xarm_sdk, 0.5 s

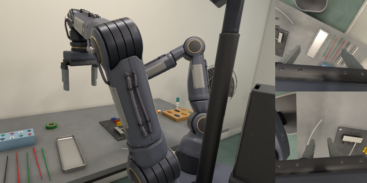R 372 -84 925, -1 -1 -100, 99 -12 -1, 33. L 411 173 1154, 0 0 -100, 0 100 0, 110. Base. Camera -145 586 1309, 57 -79 -25, -80 -60 6
right.set_servo_cartesian([372.1, -84.2, 925.3, -179.7, 0.5, 83.2])
right.set_gripper_position(255)
left.set_servo_cartesian([411.0, 172.6, 1154.2, 180.0, -0.1, -180.0])
left.set_gripper_position(850)
base.move(0.0, 0.0, 0.0)

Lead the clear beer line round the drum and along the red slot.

right.set_servo_cartesian([363.6, -58.1, 861.5, -180.0, 0.3, 58.7])
left.set_servo_cartesian([410.9, 173.0, 1154.2, 180.0, -0.1, -180.0])
base.move(0.2, 0.2, 0.0)
